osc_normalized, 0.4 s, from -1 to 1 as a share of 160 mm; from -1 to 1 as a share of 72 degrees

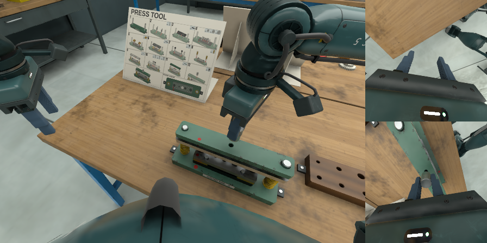R 332 -145 1037, 0 0 -100, -70 71 0, 24. L 398 271 1042, 0 0 -100, -96 -28 0, 60. Base. Head -5 48. Camera 108 -7 1325, 67 -6 -74, -9 -100 0

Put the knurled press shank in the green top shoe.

[-0.006, -0.004, -0.103, 0.000, 0.000, 0.000, 0.99, 0.000, 0.000, 0.000, 0.000, 0.000, 0.000, -0.09, 0.000, 0.000, 0.000, 0.000, 0.000]
